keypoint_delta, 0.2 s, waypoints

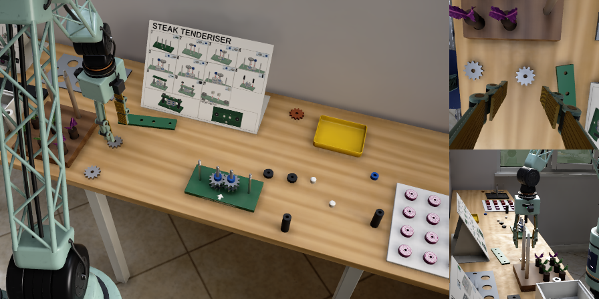R -331 1173 1059, 2 100 -1, 42 0 91, 71. Base. Camera 1265, 1 77 64, 100 -1 0

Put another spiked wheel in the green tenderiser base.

R488525505495500504494499504 B500500500
